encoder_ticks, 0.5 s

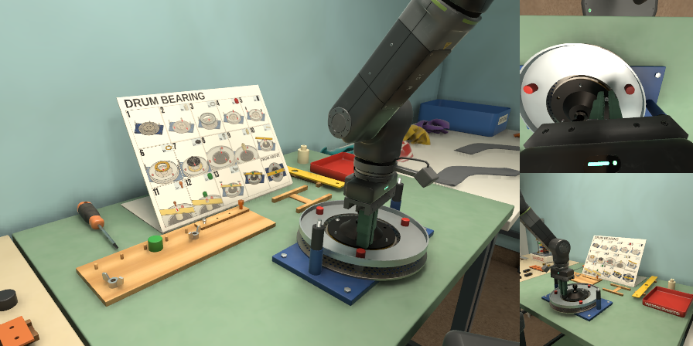R joints 39 30 113 0 37 -15, 285 -269 903, 0 0 -100, 41 91 0, 7. Torso joints 464. Base. Camera 320 348 1239, 24 -91 -34, -96 -27 2
2496,2384,3338,2048,2474,1873,7,464,0,0,2048

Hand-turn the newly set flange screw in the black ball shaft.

2484,2386,3335,2048,2474,2553,0,464,0,0,2048
